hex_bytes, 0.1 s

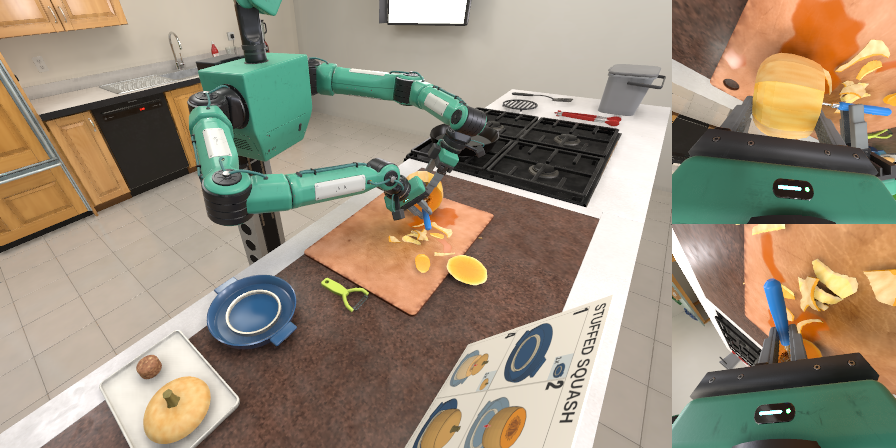R 224 541 774, 63 74 21, -77 63 9, 15. L 257 506 892, -41 91 6, -13 0 -99, 85. Base. Camera 618, -4 59 81, 100 6 0

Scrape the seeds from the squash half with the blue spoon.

7F688B80A731806844FFF7BD7F58147FF8C38027397FF7FF7FD
